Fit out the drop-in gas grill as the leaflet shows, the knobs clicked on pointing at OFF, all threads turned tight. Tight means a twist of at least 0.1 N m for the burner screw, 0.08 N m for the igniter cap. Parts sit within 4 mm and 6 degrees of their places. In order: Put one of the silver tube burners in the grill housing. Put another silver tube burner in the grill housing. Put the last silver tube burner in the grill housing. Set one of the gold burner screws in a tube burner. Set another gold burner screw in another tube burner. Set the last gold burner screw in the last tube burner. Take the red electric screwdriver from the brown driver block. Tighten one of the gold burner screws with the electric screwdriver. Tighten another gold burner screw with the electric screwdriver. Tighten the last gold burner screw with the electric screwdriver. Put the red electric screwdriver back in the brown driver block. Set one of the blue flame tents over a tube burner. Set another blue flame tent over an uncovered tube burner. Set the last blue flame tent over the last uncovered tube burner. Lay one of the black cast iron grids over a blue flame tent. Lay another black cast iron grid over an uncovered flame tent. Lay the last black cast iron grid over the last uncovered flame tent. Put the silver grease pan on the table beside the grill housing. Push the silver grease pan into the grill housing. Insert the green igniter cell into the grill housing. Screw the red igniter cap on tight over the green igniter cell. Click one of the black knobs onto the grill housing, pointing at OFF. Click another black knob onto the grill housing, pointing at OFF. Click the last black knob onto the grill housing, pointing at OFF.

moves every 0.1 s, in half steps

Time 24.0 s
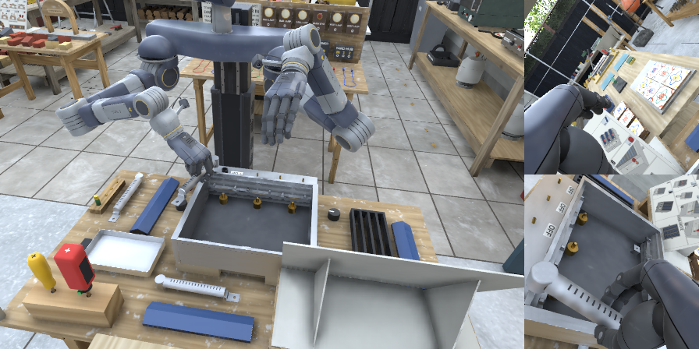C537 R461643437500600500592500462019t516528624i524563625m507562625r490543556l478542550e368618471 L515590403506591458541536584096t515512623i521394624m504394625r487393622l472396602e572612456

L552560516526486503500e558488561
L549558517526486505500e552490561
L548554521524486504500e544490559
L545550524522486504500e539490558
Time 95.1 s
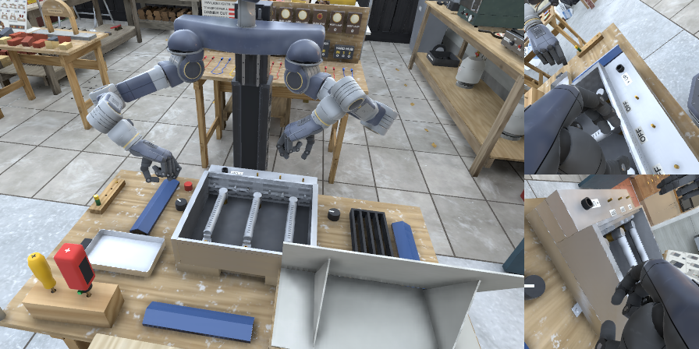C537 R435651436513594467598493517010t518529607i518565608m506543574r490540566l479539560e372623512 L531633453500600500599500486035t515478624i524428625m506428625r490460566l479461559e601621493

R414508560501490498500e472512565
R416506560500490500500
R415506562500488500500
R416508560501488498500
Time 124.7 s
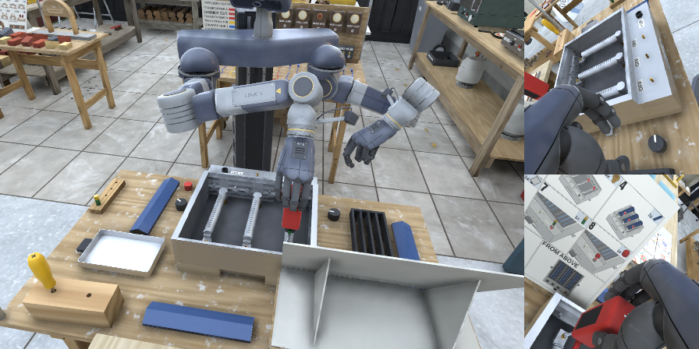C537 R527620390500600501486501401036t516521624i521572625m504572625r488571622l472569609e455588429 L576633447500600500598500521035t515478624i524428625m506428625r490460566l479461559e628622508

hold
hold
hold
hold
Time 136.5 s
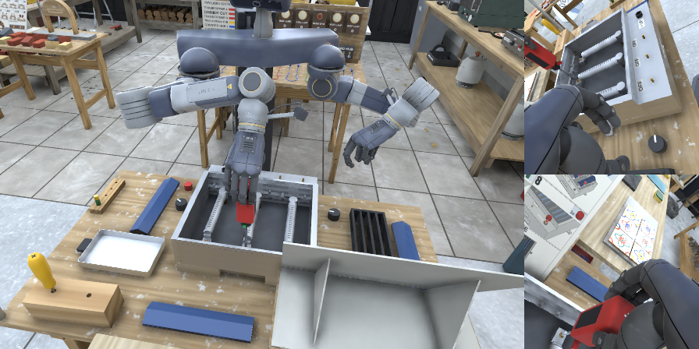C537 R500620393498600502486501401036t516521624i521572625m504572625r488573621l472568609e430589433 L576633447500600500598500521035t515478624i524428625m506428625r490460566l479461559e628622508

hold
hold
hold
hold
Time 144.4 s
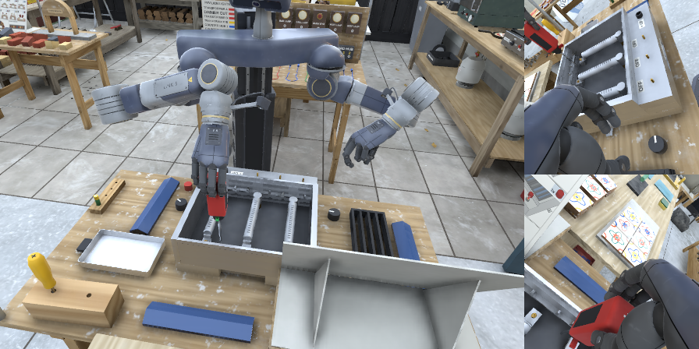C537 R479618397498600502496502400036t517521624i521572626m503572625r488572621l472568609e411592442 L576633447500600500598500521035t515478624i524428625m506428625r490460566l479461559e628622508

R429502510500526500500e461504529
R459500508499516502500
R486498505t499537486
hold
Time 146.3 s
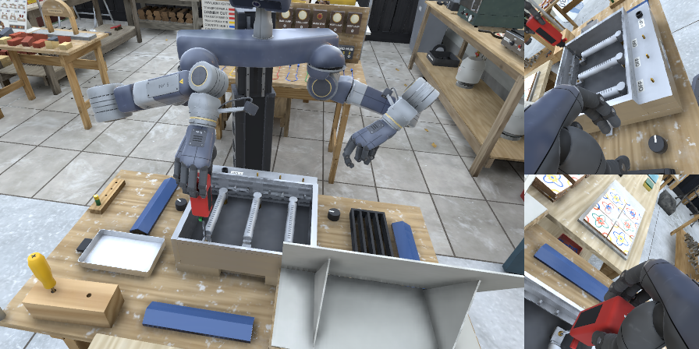C537 R472620397496600503486502401036t516521624i521572626m503572625r488572621l472568609e406593446 L576633447500600500598500521035t515478624i524428625m506428625r490460566l479461559e628622508

R499504502
R499508504
hold
R498508501t499537486m501487495
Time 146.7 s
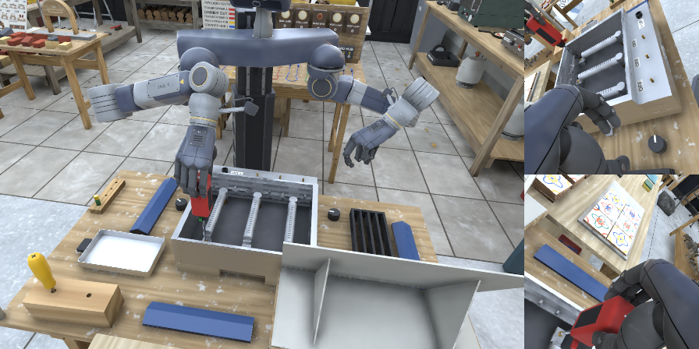C537 R472620398496600502486501401036t516521624i521572626m503572625r488572621l472568609e406593446 L576633447500600500598500521035t515478624i524428625m506428625r490460566l479461559e628622508

hold
hold
hold
hold
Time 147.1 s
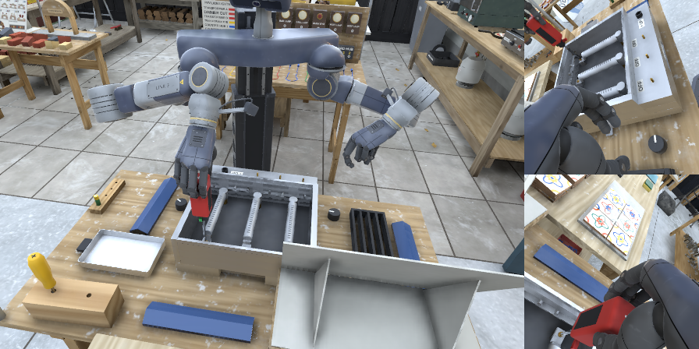C537 R472620397496600502486502401036t515521624i521571625m504572625r488572621l472568609e406593446 L576633447500600500598500521035t515478624i524428625m506428625r490460566l479461559e628622508

hold
hold
hold
hold
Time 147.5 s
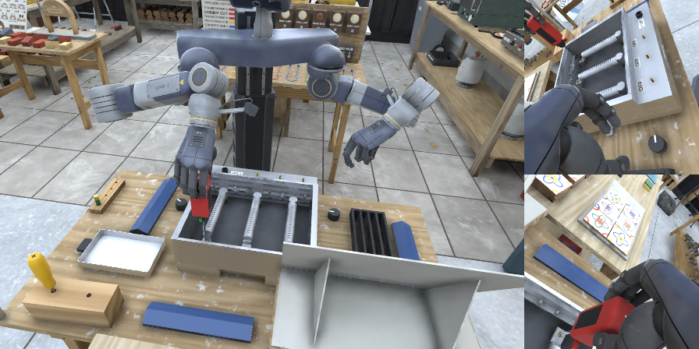C537 R472620397496600502486502401036t515521624i521571625m504572625r488572621l472568609e406594446 L576633447500600500598500521035t515478624i524428625m506428625r490460566l479461559e628622508

hold
hold
hold
hold
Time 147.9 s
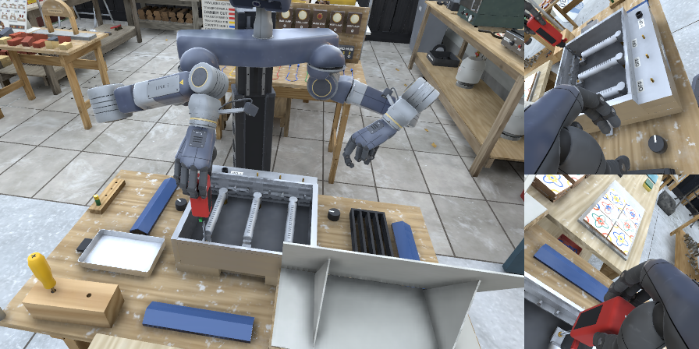C537 R472620397496600502486502401036t515521624i521571625m504572625r488572621l472568609e406594446 L576633447500600500598500521035t515478624i524428625m506428625r490460566l479461559e628622508

hold
hold
hold
Rt502537486i499480494
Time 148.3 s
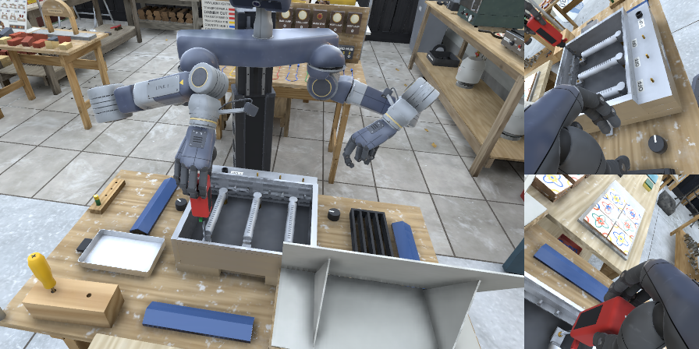C537 R472621397496600502486502401036t515521624i521571625m504572625r488572621l472568609e406594446 L576633447500600500598500521035t515478624i524428625m506428625r490460566l479461559e628622508

hold
hold
hold
R499508504
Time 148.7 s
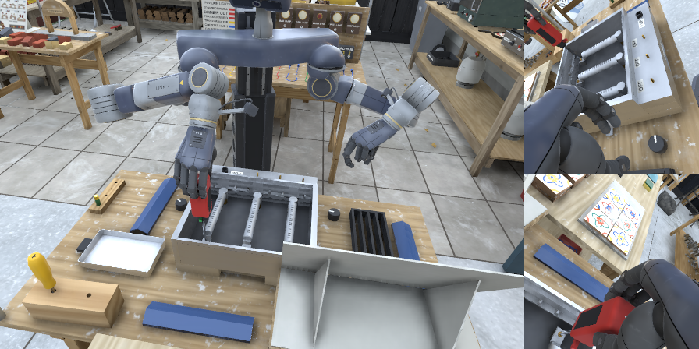C537 R472621397496600502486502401036t515521624i520571625m504572625r488572621l472568609e406594446 L576633447500600500598500521035t515478624i524428625m506428625r490460566l479461559e628622508

R499510504
hold
R498510501
hold
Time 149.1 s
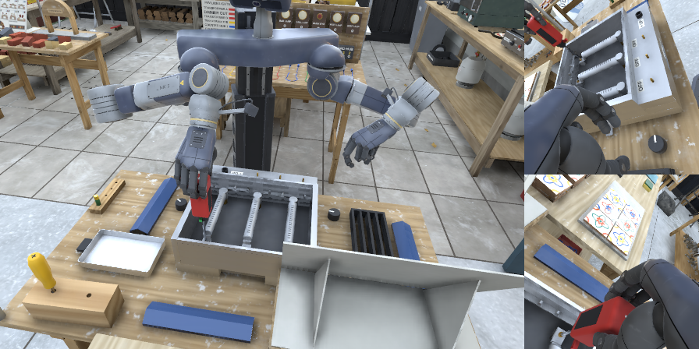C537 R472621397496600502486501401036t515521624i520571625m504572625r488572621l472568609e406594446 L576633447500600500598500521035t515478624i524428625m506428625r490460566l479461559e628622508

R497510503
hold
R497510503
hold
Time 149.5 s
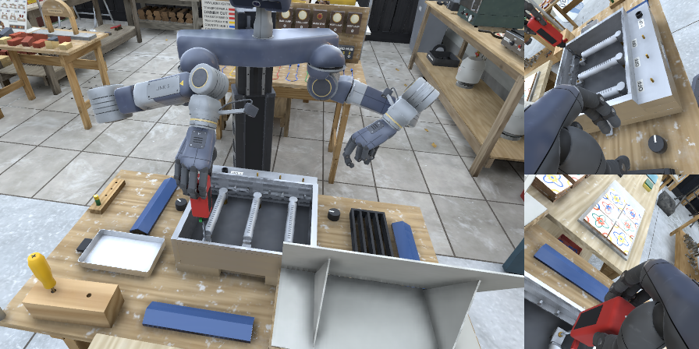C537 R472621397496600502486501401036t515521624i520571625m504572625r488572621l472568609e406594446 L576633447500600500598500521035t515478624i524428625m506428625r490460566l479461559e628622508

hold
hold
R498510501
hold
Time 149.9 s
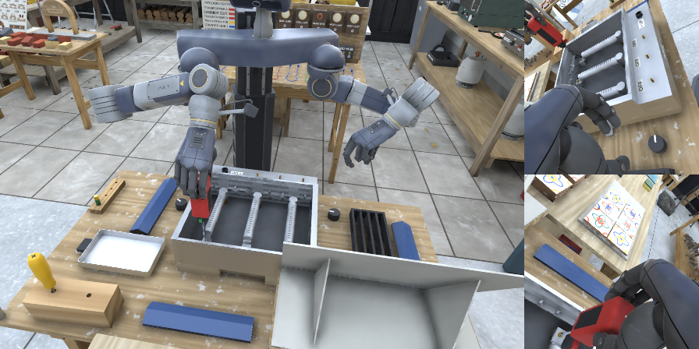C537 R472621397496600502486501401036t515521624i520571625m504572625r488572621l472568609e406594446 L576633447500600500598500521035t515478624i524428625m506428625r490460566l479461559e628622508

R497510503
hold
R499510504t503537487
hold
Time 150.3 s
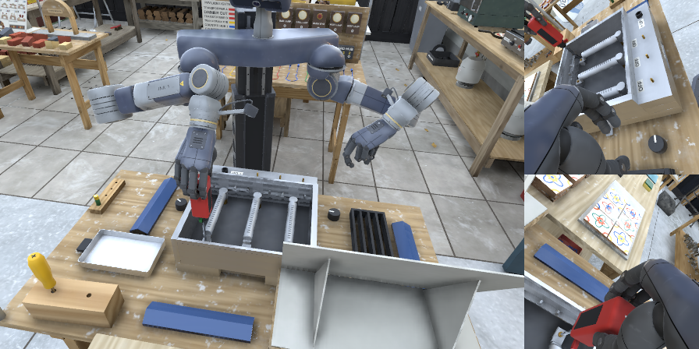C537 R472621397496600502486501401036t515521624i520571625m504572625r488572621l472568609e406594446 L576633447500600500598500521035t515478624i524428625m506428625r490460566l479461559e628622508

hold
R498510501
hold
R497510503
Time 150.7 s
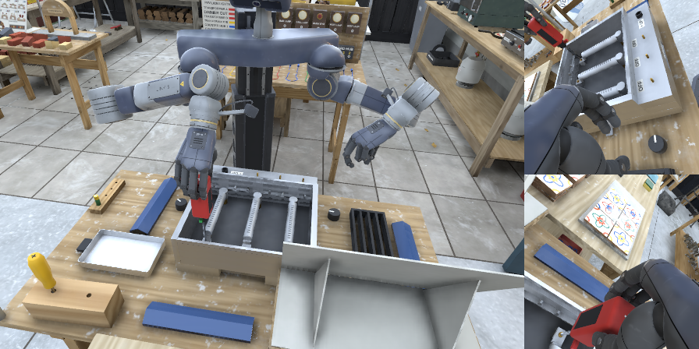C537 R472621397496600502486501401036t516521624i520571625m504571625r488572621l472568609e406594446 L576633447500600500598500521035t515478624i524428625m506428625r490460566l479461559e628622508

hold
R497510503
hold
hold
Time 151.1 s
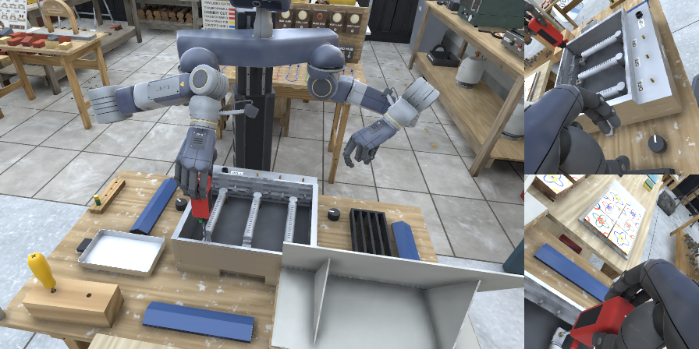C537 R472622397496600502486501401036t516521624i520571625m504571625r488572621l472568609e406594446 L576633447500600500598500521035t515478624i524428625m506428625r490460566l479461559e628622508

R498512501
hold
hold
hold
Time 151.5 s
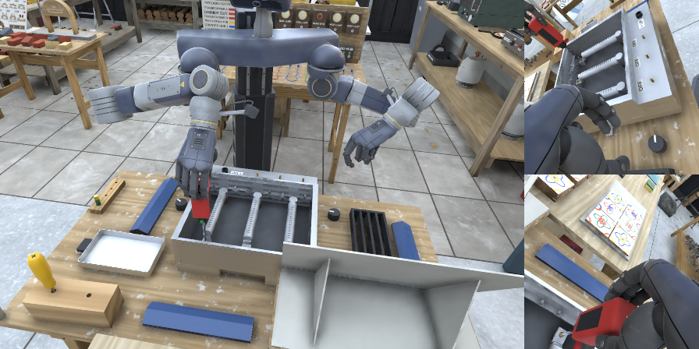C537 R473622397496600502487501401036t509519624i521569625m504572625r488575622l472568609e406595446 L576633447500600500598500521035t515478624i524428625m506428625r490460566l479461559e628622508

R495510503t508538487i500483496r500493498
R493510502t513540487i500486496m500488496r499493498
Rt518541487i499489497r499492498
Rt521541486r499492498
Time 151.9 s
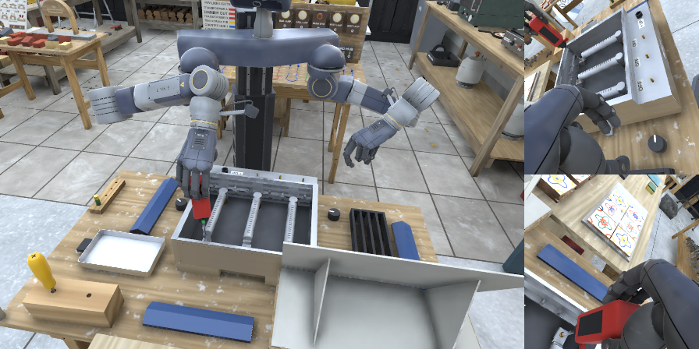C537 R473622398496600502488501401036t503519623i521566625m505572624r487577621l472568609e406595446 L577633447500600500598500521035t515478624i524428625m506428625r490460566l479461559e628622508

Rt522541486r500492498
Rt523541486
Rt524542485
hold
Rt525542485m499487496
